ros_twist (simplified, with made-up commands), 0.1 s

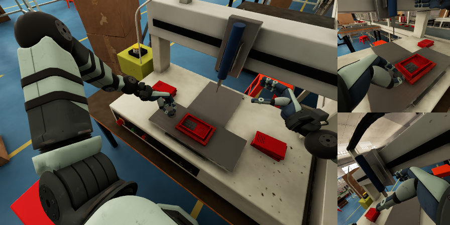R 560 23 261, -1 100 -9, 99 3 12, 81, tips 13 -10 103, 18 89 104, 3 90 105, -11 90 102. L 438 272 91, -15 -69 -70, -98 20 1, 10, tips 13 -23 104, 13 -53 105, 6 -38 53, -8 -35 47. Camera 114 46 584, 50 37 -78, 59 -80 0

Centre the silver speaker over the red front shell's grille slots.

right_twist: {linear: {x: 0.005, y: 0.001, z: -0.003}, angular: {x: 0.00, y: 0.00, z: 0.00}}
right_gripper: {position: 0.081}
right_thumb: {thumb_x: 0.000, thumb_y: 0.000, thumb_z: 0.000}
right_index: {index_x: 0.000, index_y: 0.000, index_z: 0.000}
right_middle: {middle_x: 0.000, middle_y: 0.000, middle_z: 0.000}
right_ring: {ring_x: 0.000, ring_y: 0.000, ring_z: 0.000}
left_twist: {linear: {x: 0.043, y: -0.213, z: -0.007}, angular: {x: 0.00, y: 0.00, z: 0.00}}
left_gripper: {position: 0.000}
left_thumb: {thumb_x: 0.000, thumb_y: 0.000, thumb_z: 0.000}
left_index: {index_x: 0.000, index_y: 0.000, index_z: 0.000}
left_middle: {middle_x: 0.000, middle_y: 0.000, middle_z: 0.000}
left_ring: {ring_x: 0.000, ring_y: 0.000, ring_z: 0.000}
